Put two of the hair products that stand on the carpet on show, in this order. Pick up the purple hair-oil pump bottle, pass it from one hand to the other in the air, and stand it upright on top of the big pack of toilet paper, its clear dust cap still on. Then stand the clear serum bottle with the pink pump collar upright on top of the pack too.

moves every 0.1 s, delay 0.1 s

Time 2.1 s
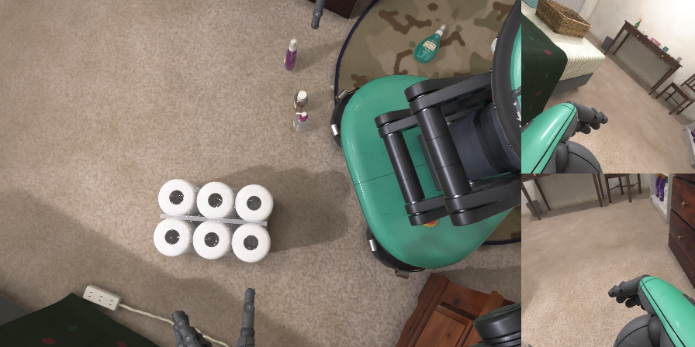C582 R513665361454568443427508568096t515488623i521606624m504606625r487607622l472604602e626590376 L478642220473532591595493531096t515512623i521394624m504394625r487393622l472396602e595641208

hold
R501504500 L500504500e501503496
R501511500500500499500e499509494 L500513500500500499500e503509490
R500517500e498513491 L500520500e504517487
R499514500e497511493 L500515500e504517486
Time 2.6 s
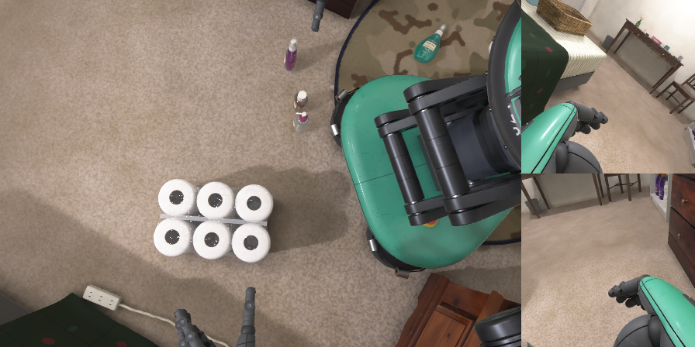C582 R514669361455568443427509568096t515488623i521606624m504606625r487607622l472604602e626591375 L479646220473532591595492531096t515512623i521394624m504394625r487393622l472396602e595642206

R499506500500500501500e499505495 L500503500500500501500e503509487
R500499500e501501497 L500495500e502501491
L500496500500500501500e501498497
R500500500
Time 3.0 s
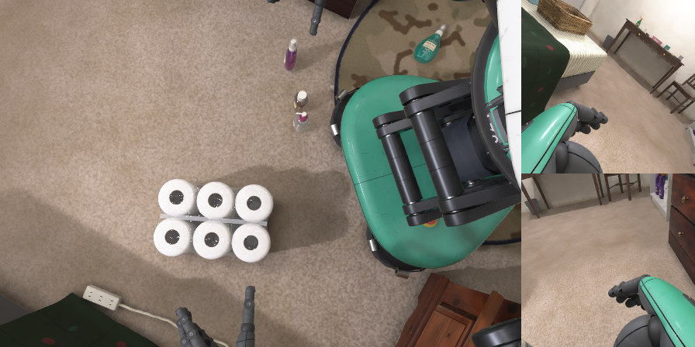C582 R513671361454568443427508568096t515488623i521606624m504606625r487607622l472604602e626594373 L478648220473532591595493531096t515512623i521394624m504394625r487393622l472396602e597647201

hold
hold
hold
Li501500500r500511501l500502501
Li502500500m501500500r500542494l502524507
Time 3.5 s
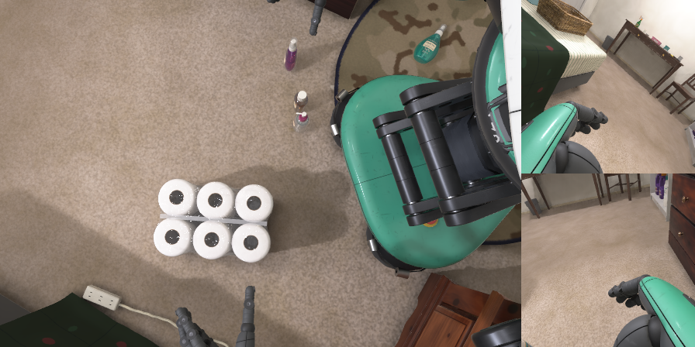C582 R513671361454568443427508568096t515488623i521606624m504606625r487607622l472604602e626595373 L478648220473532591595493531096t515512623i521394624m504394625r487393622l472396602e597646201

Li502500500m502500500r502563467l506554496
Lr503550448l507561468
Lr502523457l505538455
Ll501510466
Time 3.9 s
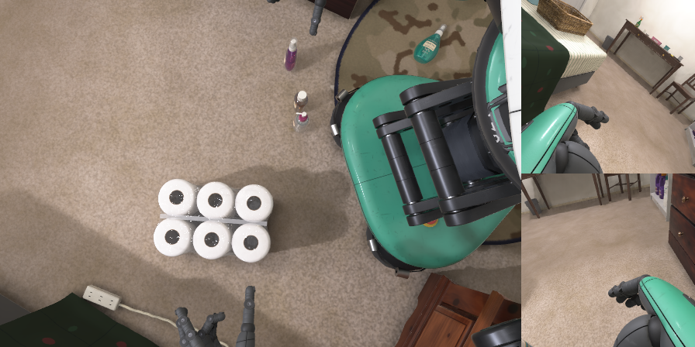C582 R513671361454568443427508568096t515488623i521606624m504606625r487607622l472604602e626594373 L478648220473532591595493531096t515512623i523394624m506394625r490460580l478459586e597646201

Ll500499484
Lr500500498
Lr500499496l501500497
Ri501500500r500489501l500498501 Lr500500498
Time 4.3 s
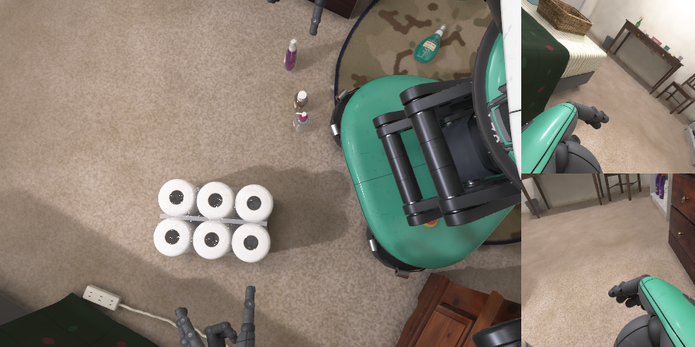C582 R513671361454568443427508568096t515488623i521606624m504606625r487607622l472604602e626595373 L478648220473532591595493531096t515512623i523394624m506394625r490461569l478461561e597646201

Ri502500500m501500500r500458494l502476507 Lr500500498
Ri502500500m502500500r502437467l506446496 Lr500500499
Rm502500500r503450448l507439468
Rl505462455
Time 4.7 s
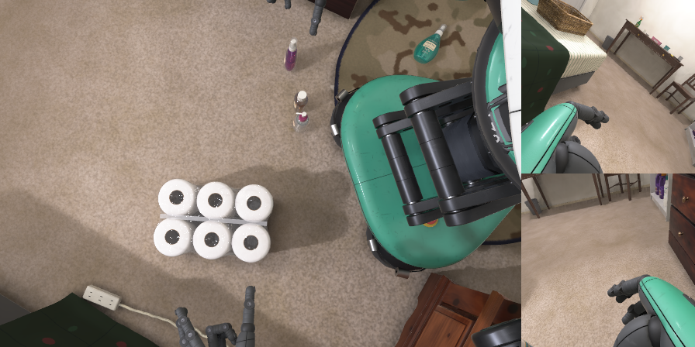C582 R513671361454568443427508568096t515488623i523605624m505606625r488550602l476562605e626595373 L478648220473532591595493531096t515512623i523394624m506394625r490460567l479461560e597646201

Rl501489465
Rl500500486
Ri501498501r500500495l500501494
R501504503501500500500t500506501i500491501m500494500
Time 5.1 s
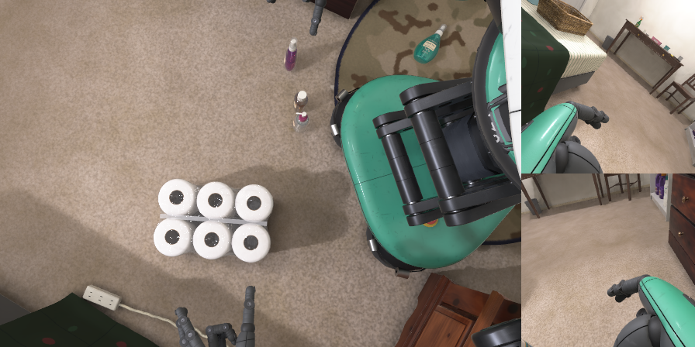C582 R513671361454568443427508568096t515488623i523606624m506606625r490540571l478538563e626595373 L478648220473532591595493531096t515512623i523394624m506394625r490460567l479461560e597646201

R502512506503500499500t500511501i500486501m500488500
R503523512505500497500t500511501i500488500m500488500
R504534517507500495500t500512500i500490500m500488500
R506542521508500493500t500507500i500496500m500490500
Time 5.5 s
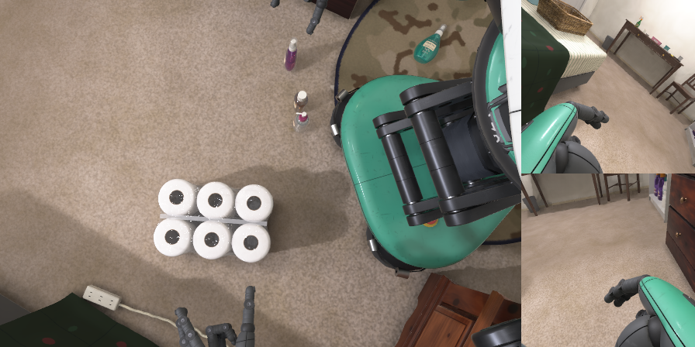C582 R514678365456572446427506568079t515499624i523591625m506594625r490540566l479539560e624600372 L478648219473532591595493531096t515512623i523394624m506394625r490460567l479461560e597646201

R506546524510500493500t500505500i500496500m500495500
R506548525510500493500i501500500m501500500
R507549524510500492500t500509500i500497500m500498500r500501499l500500499
R507548524511500492500t500503500i500499500r500501500
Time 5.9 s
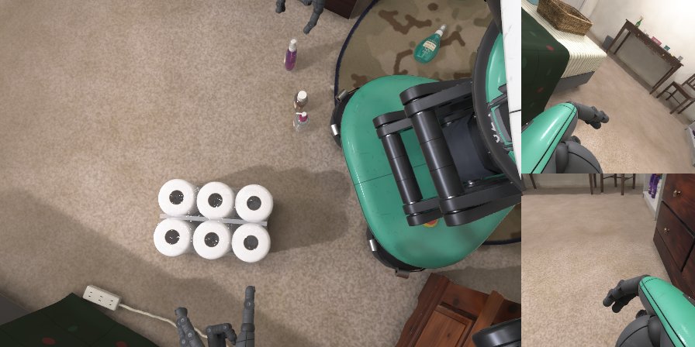C582 R517699376464583456427505568067t515506624i524587626m506588625r490540566l479539560e620611372 L478648220473532591595493531096t515512623i523394624m506394625r490460567l479461560e597646201

R507548524511500493500t500505500i500497500m500497500r500500499
R506548524510500493500t500498500i500500499m500499500r500500501
R506549524510501493500i500501500l501500500
R506548523509501494500i500501500
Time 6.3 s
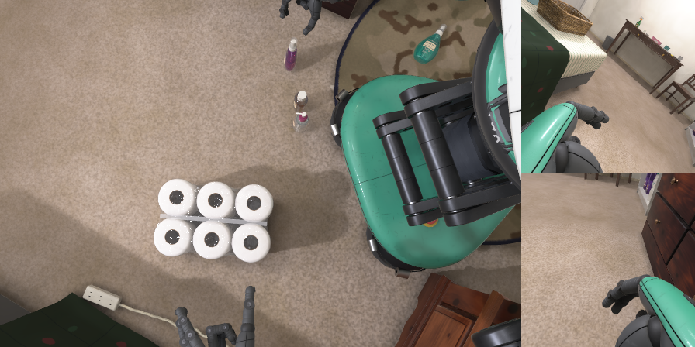C582 R520720386474591469427502568060t515510624i524584625m506585625r490540566l478539559e612624369 L478648220473532591595493531096t515512623i523394624m506394625r490460567l479461560e597646201

R506547521508500494500
R505542518506500496500
R504536513504500497500r500500499
R503527510
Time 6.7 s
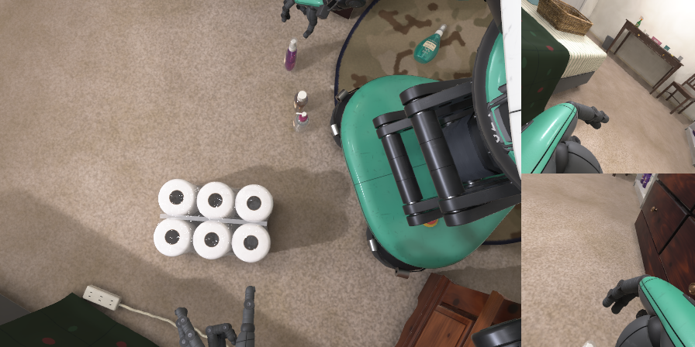C582 R523740395480596478427500568062t515508624i524585625m506585625r490540567l479539559e602633368 L478648220473532591595493531096t515512623i523394624m506394625r490460567l479461560e597646201

R502519506
R501510504
R500504501
hold
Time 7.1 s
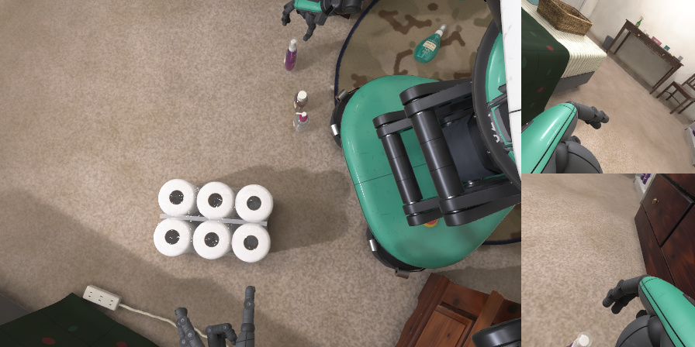C582 R523747398481596479427500568062t515508624i524585625m506585625r490540566l479539559e597636369 L478648220473532591595493531096t515512623i523394624m506394625r490460567l479461560e597646201

hold
R500500500
R501506498
R501513496
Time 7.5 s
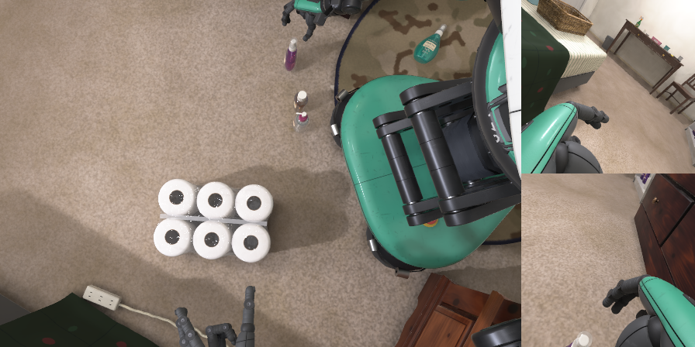C582 R523748397481596480427500568062t515508624i524585625m506585625r490540566l479539559e597636369 L478648220473532591595493531096t515512623i523394624m506394625r490460567l479461560e597646201

R501521494501501500500
R500527493
R500528492
R498525494
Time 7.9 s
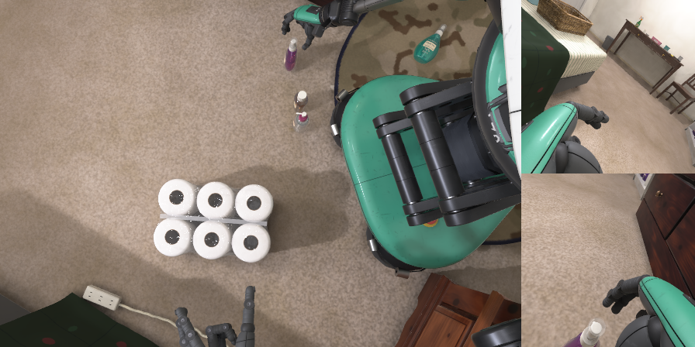C582 R523759394481596480427499569062t515508624i524585625m506585625r490540566l479539559e588642366 L478648220473532591595493531096t515512623i523394624m506394625r490460567l479461560e597646201

R498518496
R498512497
hold
R499501500
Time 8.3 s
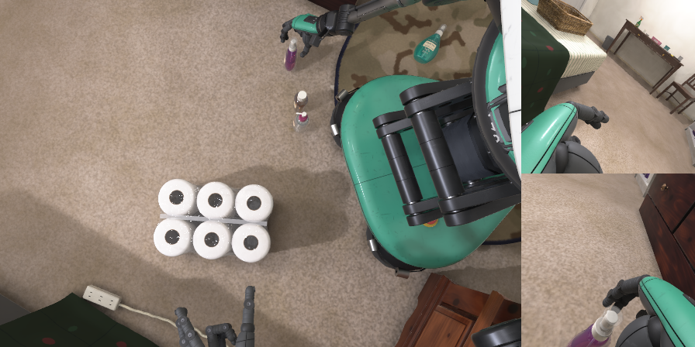C582 R523765393481596480427499569062t515508624i524585625m506585625r490540566l479539559e581645364 L478648220473532591595493531096t515512623i523394624m506394625r490460567l479461560e597646201

hold
hold
Rt500506500i500494500m500494500
Rt500511500i500489500m500489500
Rt500512500i500488500m500488500
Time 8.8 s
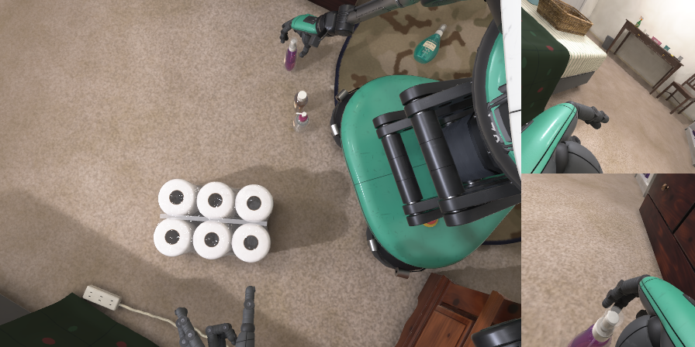C582 R523765393481596481428499569052t515513624i524580625m506580625r490540566l479539559e581645364 L478648219473532591595493531096t515512623i523394624m506394625r490460567l479461560e597646201

Rt500511500i500488500m500488500
Rt500510500i500488500m500488500
Rt500510500i500488500m500488500
Rt500510500i500494500m500494500
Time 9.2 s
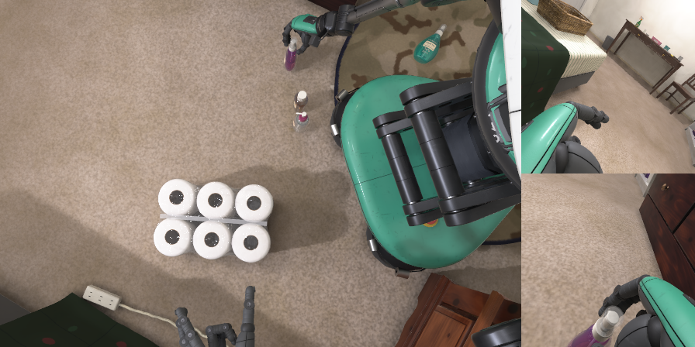C582 R523765393481596481428499569027t515525625i524566626m506566626r490540566l479539559e581645364 L478648220473532591595493531096t515512623i523394624m506394625r490460567l479461560e597646201

Rt500504500i500495500m500496500
Rt500503499i499497499m500498499
Rt501510496i499493497m500494497r500500498l500501498
Rt502517494i498490497m500492496r500500497l500500497
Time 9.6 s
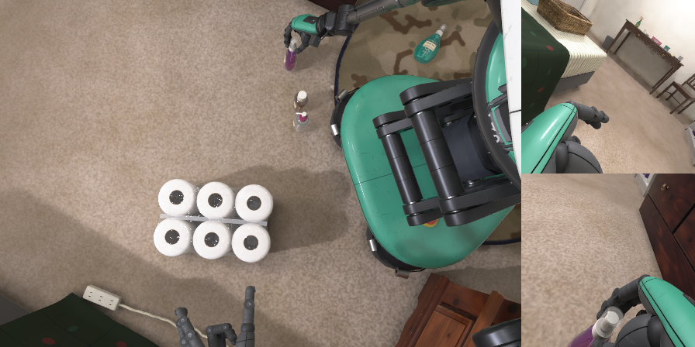C582 R523765393481596481428499569019t515528625i524562625m506561625r490540565l479539559e581645364 L478648220473532591595493531096t515512623i523394624m506394625r490460567l479461560e597646201

R500500500t502518494
Rt502518494i498491497m499491496r500500497l501500498
Rt502518494r500500497l501501498
Rl501501498
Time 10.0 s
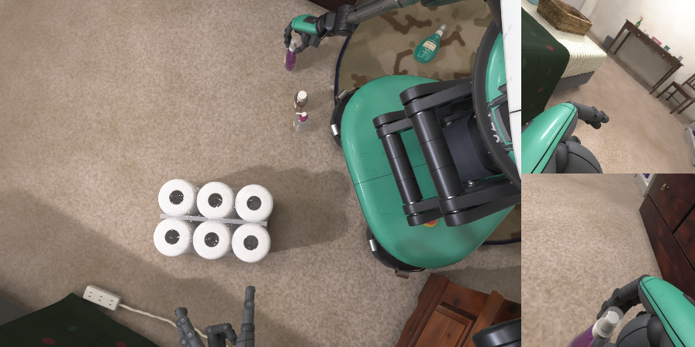C582 R523765393481596481428499569017t514529624i523561625m506561625r490540562l479540555e581645364 L478648220473532591595493531096t515512623i523394624m506394625r490460567l479461560e597646201

Rr500500497l500500498
hold
R500495500r500500497l500500498 Lt500495501i500508501m500506500
R500487500 Lt500489501m500511500
